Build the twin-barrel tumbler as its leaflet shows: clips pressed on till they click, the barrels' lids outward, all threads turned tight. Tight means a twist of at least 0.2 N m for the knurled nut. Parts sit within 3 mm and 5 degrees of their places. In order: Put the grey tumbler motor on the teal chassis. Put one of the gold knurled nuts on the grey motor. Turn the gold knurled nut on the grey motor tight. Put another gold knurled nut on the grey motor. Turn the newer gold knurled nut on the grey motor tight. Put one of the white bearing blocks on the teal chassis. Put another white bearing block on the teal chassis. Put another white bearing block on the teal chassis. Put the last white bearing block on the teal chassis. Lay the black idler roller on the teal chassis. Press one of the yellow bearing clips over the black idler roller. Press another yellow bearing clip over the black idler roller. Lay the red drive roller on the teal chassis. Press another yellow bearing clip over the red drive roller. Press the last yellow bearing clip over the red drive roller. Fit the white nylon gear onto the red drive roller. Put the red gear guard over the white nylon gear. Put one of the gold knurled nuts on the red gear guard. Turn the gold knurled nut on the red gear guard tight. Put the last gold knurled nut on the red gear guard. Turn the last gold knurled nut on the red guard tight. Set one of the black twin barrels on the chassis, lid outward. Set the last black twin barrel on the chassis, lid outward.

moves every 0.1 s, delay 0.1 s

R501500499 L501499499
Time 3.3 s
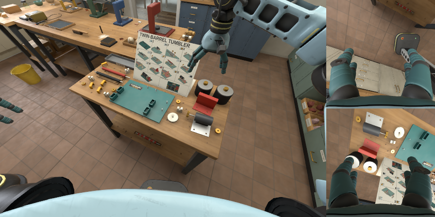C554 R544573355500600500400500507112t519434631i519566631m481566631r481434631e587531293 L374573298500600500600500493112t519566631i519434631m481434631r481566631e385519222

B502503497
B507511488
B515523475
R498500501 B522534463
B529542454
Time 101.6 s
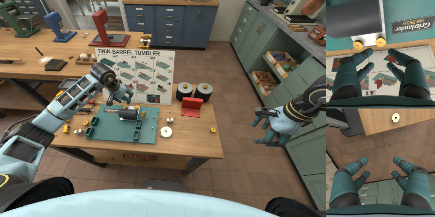C554 R591602296500600500527500596052t519466631i519534631m481534631r481466631e628551229 L447625357506596526403500523031t518524631i519476631m481477631r481523631e399586282

hold
hold
hold
R493497501500504500500i500499500 L498493495500502501500
R484494505500509500500t500501501i500498500m500498500r500502500 L495485490499504502500
R470491510500516500500t500505500i500493499m500492499r500507499 L490473480497508503500
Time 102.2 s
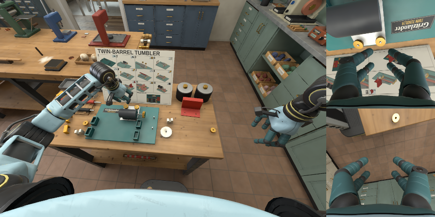C554 R591602296500600500528500596052t519466631i519534631m481534631r481466631e628551230 L447625357506597525403500524031t518524631i519476632m481477631r481523631e399586282

R457491515500521500500t500501500i500499500m500499500r500501500 L484465471495511504500
R446494519500524500500 L478464459494514504500
R440499521500525500500t500499500i500501500m500501500r500499500 L474467451493516504500
R437504522501524500500 L471471444492517505500
R436507523501524501500i500499500m500499500r500501500e474496567 L470473442492518505500
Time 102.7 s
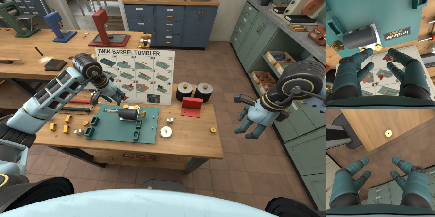C554 R573599303501600499554500584048t519468631i519532631m481532631r481468631e627549249 L440612344505598519408497539031t518524631i519476632m481477631r481523631e390579277

R436509523501523501500t500504500i500493499m500493499r500507499 L470474441491518505500
R437510523501524501500t500501500i500499500m500499500r500501500 L470476442491519504500
R437511522501524501500t500507499i500490498m500490498r500510498 L471481443490519503500
R438512522501525501500t500501500i500499500m500499500r500501500 L473488446491518503500
R438513522501525501500i500501500m500502500r500498500 L479496456492515502500
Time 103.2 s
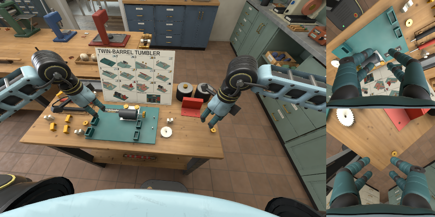C554 R547603313501600499580500560041t519471631i519528631m481528631r481472631e614548276 L428602321502600508421496562031t518524631i519476632m481477631r481523631e377561260

R439516522501525501500m500504501r500496501 L485502468494511502500
R442522522501524501500 L492504481
R445529521502523501500t500501500i500501500e449510530 L496503491
R452536518502521501500
R461540514502517501500m500499500
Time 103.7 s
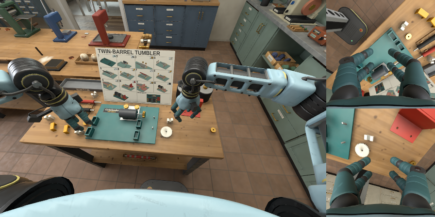C554 R522611322501600499596500528041t519471631i519528631m481529631r481471631e592552294 L422602308500600501431499573031t518524631i519476632m481477631r481523631e375538247

R475536509501512501500r500501500
R487529504
R496518502501503501500
hold
hold
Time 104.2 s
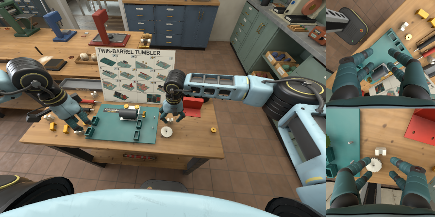C554 R510624326500600499599500511040t519472631i519528631m481528631r481472631e581557298 L422601308500600500431500573031t518524631i519476632m481477631r481523631e375538247

R501500499501500500500
hold
hold
L501499498
hold
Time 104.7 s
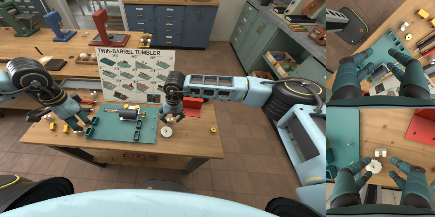C554 R510625327500600500599500511040t519472631i519528631m481528631r481472631e581557298 L422601308500600500431500573031t518524631i519476632m481477631r481523631e375538247

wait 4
L502499499
hold
hold
hold
R501507499
R502515498
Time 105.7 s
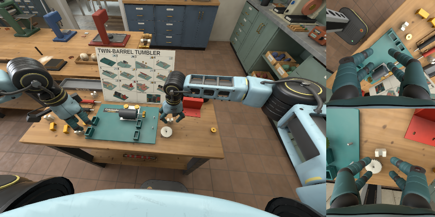C554 R510625327500600500599500511040t519472631i519528631m481528631r481472631e581557298 L422601308500600500431500573031t518524631i519476632m481477631r481523631e375538247

R502522498
R502525499
R501524499
R501522499
R501514498
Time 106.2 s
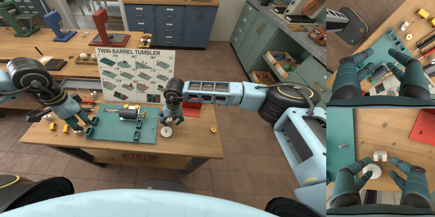C554 R511633327500600500599500511040t519472631i519528631m481528631r481472631e580561298 L422601308500600500431500573031t518524631i519476632m481477631r481523631e375538247

hold
R501501499
hold
Rt500505500i500496500m500495500r500505500
hold
Rm500495500r500505500
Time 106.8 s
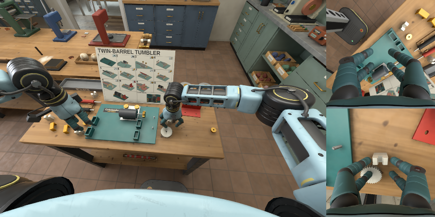C554 R511637326500600500599500511039t519473631i519528631m481527631r481473631e579563298 L422601308500600500431500573031t518524631i519476632m481477631r481523631e375538247

Rt500504500i500496500m500495500r500505500
Rt500504500i500496500m500495500r500505500
Rt500504500m500495500r500505500
Rt500499500i500501500m500495500r500505500
Rm500495500r500505500
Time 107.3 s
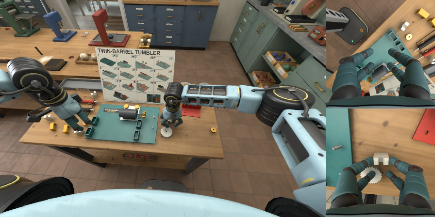C554 R511637326500600500599500511029t519479631i519524631m481520631r481480631e579563298 L422601308500600500431500573031t518524631i519476632m481477631r481523631e375538247

Rm500495500r500505500
Rm500495500r500505500
Rm500495500r500505500
Rm500495500r500505500
Rm500495500r500505500
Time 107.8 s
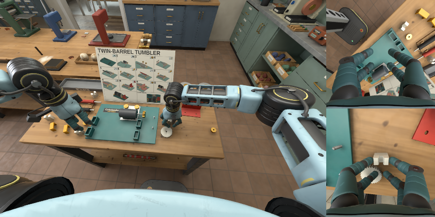C554 R511637326500600500599500511032t519477631i519525631m481513631r481487631e579563298 L422601308500600500431500573031t518524631i519476632m481477631r481523631e375538247

Rm500495500r500505500
Rm500495500r500505500
Rt500501500m500499500r500501500
Rt500506498i500491498m500493496r500507496
Rt500505500i500496500m500497500r500503500
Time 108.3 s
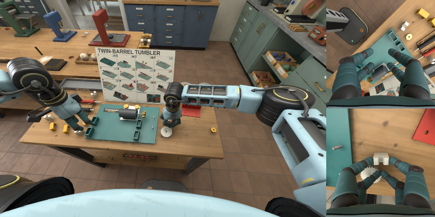C554 R511637326500600500599500511031t519478631i519525631m481507631r481493631e579563298 L422601308500600500431500573031t518524631i519476632m481477631r481523631e375538247

Rt500501500i500499500m500498500r500501500
Rt500505499i500492498m500492497r500508497
Rt500509497i500484495m500484492r500516492
Rt500512495i500480493m500481489r500519489
R501499499
R501492499t500512496i500480494m500481490r500519490
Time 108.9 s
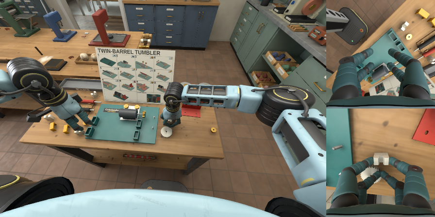C554 R511637326500600500599500511027t519480630i519523631m481505631r481495631e579563298 L422601308500600500431500573031t518524631i519476632m481477631r481523631e375538247

R501484499i500480493
R501472499
R501465499m500481489
R501465499500501500500
R501471499
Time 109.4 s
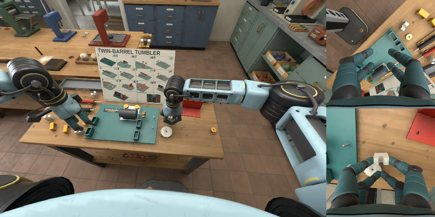C554 R511628326500600500599500511027t519480630i519523631m481505631r481495631e581560298 L422601308500600500431500573031t518524631i519476632m481477631r481523631e375538247

R501482499
hold
hold
hold
hold
R496494498500492500500
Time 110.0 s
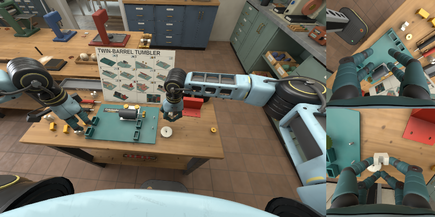C554 R511622327500600500599500510027t519480630i519523631m481505631r481495631e581556298 L422601308500600500431500573031t518524631i519476632m481477631r481523631e375538247

R489489498500484500500
R480485498500473500500
R472485498501466500500
R464488497501461500500
R460491496501459500500
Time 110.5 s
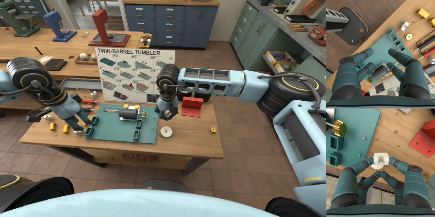C554 R504617326501600500591499541027t519480630i519523631m481505631r481495631e576555300 L422601308500600500431500573031t518524631i519476632m481477631r481523631e375538247

R459494496501459500500
R459496496501459500500
R460496497501459500500
R461497497501458500500
R462502497501458500500
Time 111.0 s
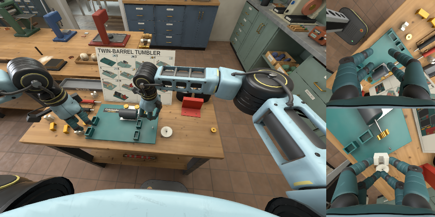C554 R486615325501600501552499585027t519480630i519523631m481505631r481495631e560554301 L422601308500600500431500573031t518524631i519476632m481477631r481523631e375539247

R465509496501460500500
R474516497501470500500
R484518498501481500500
R493514499501491500500
hold
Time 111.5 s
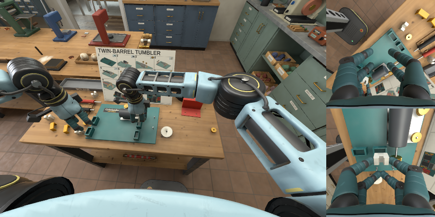C554 R474620324501600502509498600027t519480630i519523631m481505631r481495631e547556300 L422601308500600500431500573031t518524631i519476632m481477631r481523631e376539248

hold
R501500498
hold
hold
hold
hold
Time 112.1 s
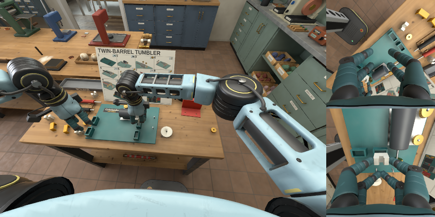C554 R474621324501600502507497600027t519480630i519523631m481505631r481495631e546557300 L422601308500600500431500573031t518524631i519476632m481477631r481523631e376539247

hold
R503504498504500506500
R505508498508501513500
R508511497511501518500
R508511496511501518500
R506510495507501513500
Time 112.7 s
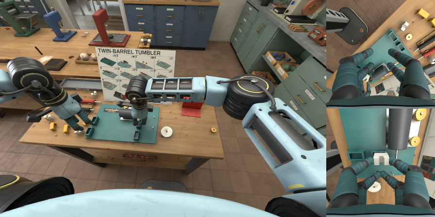C554 R475624324487599512509490599027t519480630i519523631m481505631r481495631e554558301 L422601308500600500431500573031t518524631i519476632m481477631r481523631e376539247

R503508496
R501507497
R500506498
R502504497
R503502497
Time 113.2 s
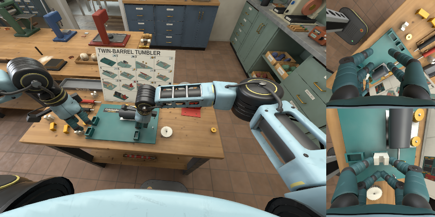C554 R475628324479597516510486598027t519480630i519523631m481505631r481495631e561560301 L422601308500600500431500573031t518524631i519476632m481477631r481523631e376538247

R503501497499500498500
R501500499497499495500
R498500500494499490500
R496500502492499487500
R495501503491499485500
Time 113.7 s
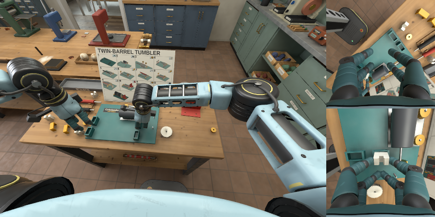C554 R475628323486598512509490599027t519480630i519523631m481505631r481495631e558560301 L422601308500600500431500573031t518524631i519476632m481477631r481523631e375539248

R495502503492499485500
R497505501494500489500
R499507500
R500506499
R501503499
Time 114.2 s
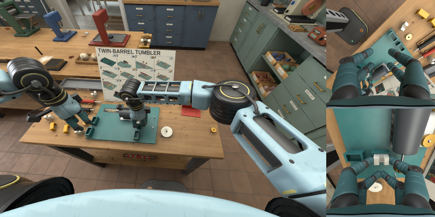C554 R474630324502600502507498600027t519480630i519523631m481505631r481495631e545560299 L422601308500600500431500573031t518524631i519476632m481477631r481523631e376539248

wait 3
Rt500506499i500489497m500490496r500510496
Rt501500500i500501500m500499500r500499500
R501500499t500498500i500502500m500502500r500498500
Rt500496500i500504500m500504500r500496500
Rt499491500i500508500m500514499r500487499
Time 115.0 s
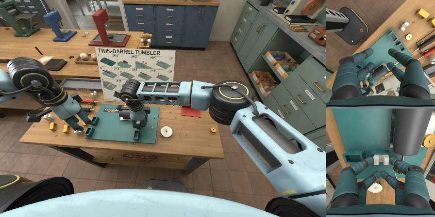C554 R474631324502600502507498600030t519479631i519525631m481507632r481493631e544561299 L422601308500600500431500573031t518524631i519476632m481477631r481523631e375539248

Rt500491500i500508500m500518500r500482500
Rt500496500i500503500
Rt500503500i500497500
R501495499i500495501m500504500
R501487499
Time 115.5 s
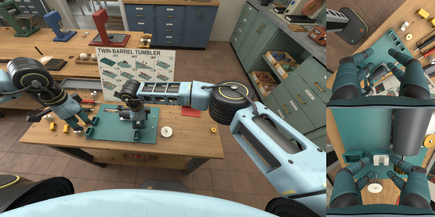C554 R474631324502600502507498600043t519471631i519530631m481524631r481475631e544561299 L422601308500600500431500573031t518524631i519476632m481477631r481523631e376539247

R501479499i500497500
R501475499
R501478498
R501486499
hold
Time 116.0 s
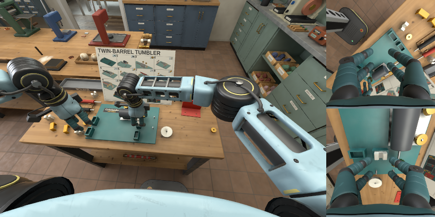C554 R474624324502600502507498600035t519474631i519526631m481526631r481474631e545557299 L422601308500600500431500573031t518524631i519476632m481477631r481523631e376539247

hold
hold
R506493497 L493501500500506500500t500499500i500501500
R513484495 L484503502500511500500t500498499i500502499r500498499
R525472493500501501500 L471511505500517500500t500499500m500501501r500499500
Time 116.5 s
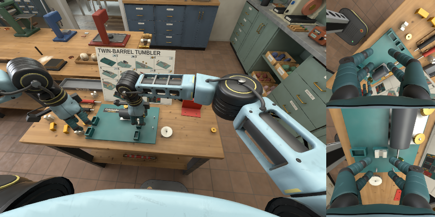C554 R475621324502600502507498600035t519474631i519526631m481526631r481474631e546556300 L421602308500600500434500575030t518523631i519477631m481477631r481523631e376538247

R536463490500502501500 L461519508500521500500t500499500m500500501
R548459488500503500500 L453528510500525500500t500495499i500508498m500507498r500492498
R556461485499504500500 L449533511500526501500t500499500i500500501m500501500r500499500
R562468483 L452538510501525501500t500493498i500510498m500512497r500489497
R566474482498504500500 L458540508501522502500t500501501i500498501m500500501r500502501
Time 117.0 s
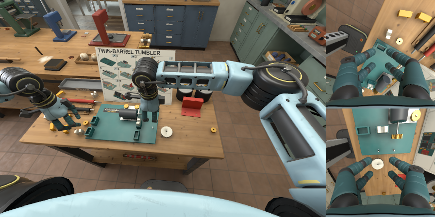C554 R491607320501600503511497599035t519474631i519526631m481526631r481474631e563549302 L403612312501600499461501592023t518520631i519481630m481480630r481519630e376534244

R569482481498504499500 L472536504501516501500r500502501
R571486481499504499500 L485529501t500503501
R571490481499503499500 L495517499501504501500
R572491481499503499500 L500508499
R572493481498504499500
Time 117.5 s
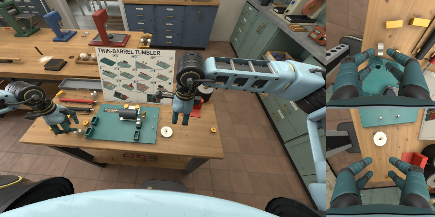C554 R520600313500600503516497599035t519474631i519526631m481526631r481474631e592546294 L394624314501600500478501598024t518520631i519480631m481481631r481520631e376537246

R572494480498504499500 L501500499
R571496480498504499500e553500446
R571497480499504499500
R571499481499504499500
R572500480499504499500
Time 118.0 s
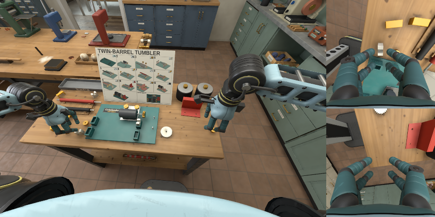C554 R549598305500600502521498598035t519474631i519526631m481526631r481474631e616546273 L394625314500600500479500598024t518520631i519480631m481481631r481520631e375538247

R572502480
R571503481499504500500
R569506482
R564508483499504499500
R552509485499503499500
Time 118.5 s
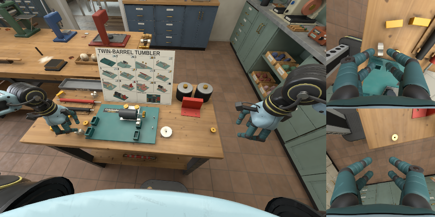C554 R578599298499600501526499597035t519474631i519526631m481526631r481474631e628549243 L393625314500600500479500598024t518520631i519480631m481481631r481520631e375538247

R538508489
R522505493499501499500
hold
hold
R501500499
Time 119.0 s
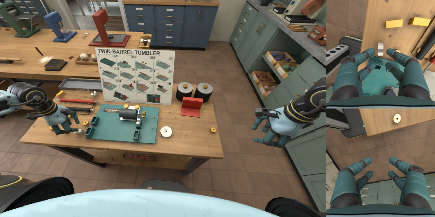C554 R591602295500600500528500596035t519474631i519526631m481526631r481474631e629550229 L393625314500600500479500598024t518520631i519480631m481481631r481520631e375538247

hold
hold
L500506499
L499514499
L499522499500501500500
L499525499
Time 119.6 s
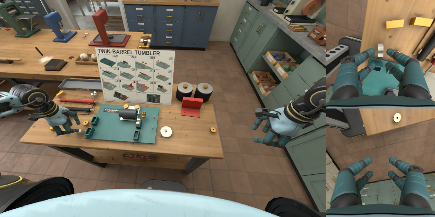C554 R591602295500600500528500596035t519474631i519526631m481526631r481474631e629550229 L393628314500600500479500598024t518520631i519480631m481480631r481520631e375539248

L500525498
L500522498
L500513499
L501506499
hold
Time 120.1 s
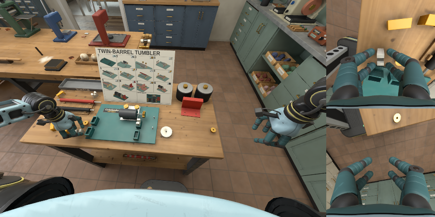C554 R591602295500600500528500596035t519474631i519526631m481526631r481474631e629550228 L393637314500600500479500598024t518520631i519480631m481480631r481520631e374545250

hold
hold
Lt500495500i500505500m500506500r500495500
hold
Lt500495500i500505500r500495500
Lt500495500i500505500m500506500r500495500
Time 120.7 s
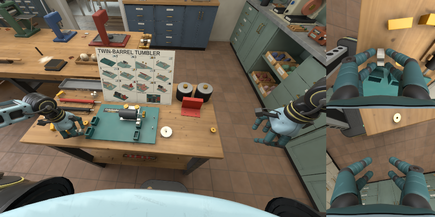C554 R591602295500600500528500596035t519474631i519526631m481526631r481474631e629550229 L393637314500600500479500598018t518517631i519483631m481484631r481517631e374545250

Lt500495500i500505500m500506500r500495500
Lt500499500i500502500m500501500r500499500
Lt500495498i500507497m500508496r500492497
Lt500491495i500515493m500515492r500484493
L500499499t500487494i500520491m500521490r500479490
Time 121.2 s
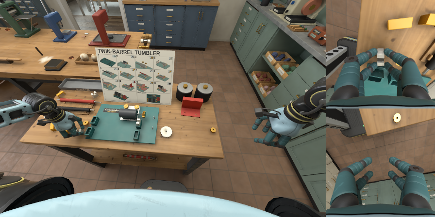C554 R591602295500600500528500596035t519474631i519526631m481526631r481474631e629550229 L393637314500600500479500598012t518514632i519486631m481486632r481515632e374545250

L500492499
L500484499m500519491
L500472499
L500465499
L500465499
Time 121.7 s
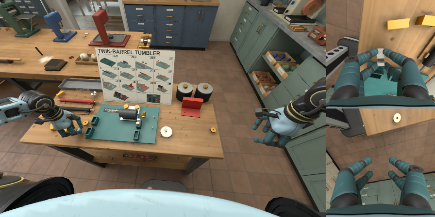C554 R591602295500600500528500596035t519474631i519526631m481526631r481474631e629550228 L393633314500600500479500598009t519512630i519487631m481488631r481514631e375542249

L500471499
L500482500
hold
hold
hold
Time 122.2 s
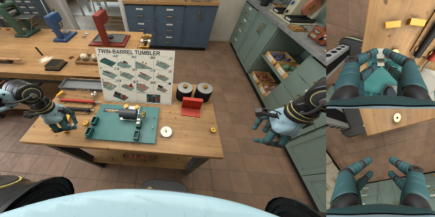C554 R591602295500600500528500596035t519474631i519526631m481526631r481474631e629550229 L393622314500600500479500598009t519512630i519487631m481488631r481514631e375536246

hold
hold
L507494498500507500500
L516488497500515500500
L529483496500526500500
L539481495500534500500
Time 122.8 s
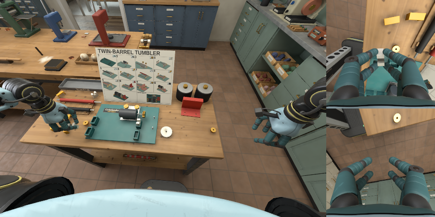C554 R591602295500600500528500596035t519474631i519526631m481526631r481474631e629550229 L396620314500600500489500599009t519512630i519487631m481488631r481514631e375536246

L550484493500540500500
L557489493500542500500
L561495492500542500500
L563498492500542499500
L563500492501542499500e506562530
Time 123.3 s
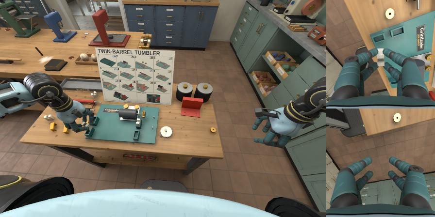C554 R591602295500600500528500596035t519474631i519526631m481526631r481474631e629550229 L418615312499600500546500589009t519512630i519487631m481488631r481514631e374543250

L563500492501542499500e513567534
L562500493501542500500e522565540
L561500493500542500500
L560500493500542500500
L559501492500542500500e536533545
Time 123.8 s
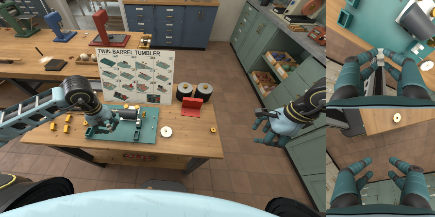C554 R591602295500600500528500596035t519474631i519526631m481526631r481474631e629550229 L444615309500600501589500546009t519512630i519487631m481488631r481514631e380570264

L557505492500542500500e534518544
L552510493501540500500e531507540
L539516495501530499500e523502528
L524518496500519499500e514502515
L510514497500509499500t500490496i500518491r500479490e505501505
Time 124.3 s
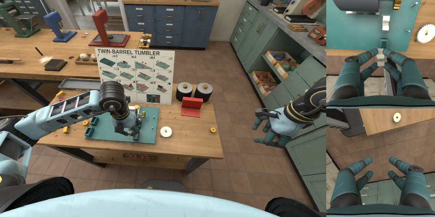C554 R591602295500600500528500596035t519474631i519526631m481526631r481474631e628550228 L465619307499600501600501492009t519512630i519487631m481488631r481514631e394579282

L503508498
hold
hold
hold
hold
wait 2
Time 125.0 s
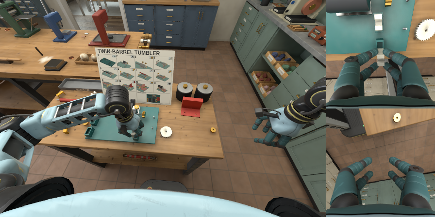C554 R591602295500600500528500596035t519474631i519526631m481526631r481474631e628550228 L467622306500600501599500487008t519512630i519487630m481488631r481514631e395579283

hold
hold
hold
L498500499
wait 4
L500501501498500504500
L502503503496500508500e515501515
